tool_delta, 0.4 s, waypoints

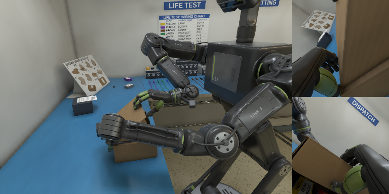R -30 319 631, -74 67 -12, -66 -75 -10, 44, tips 15 18 124, 21 77 126, 4 78 125, -12 79 122, -27 77 109. L -158 409 544, -25 94 21, 18 26 -95, 38, tips 15 -20 125, 21 -73 126, 4 -73 125, -13 -74 121, -27 -75 109. Base. Camera 1365, -2 38 93, 100 4 0

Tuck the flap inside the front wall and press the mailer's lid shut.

R501477504501500500483t501506499i500496499m500497499r500500500l500500500 L501501500500500500498t501499499i500502499l500500500 B500500500
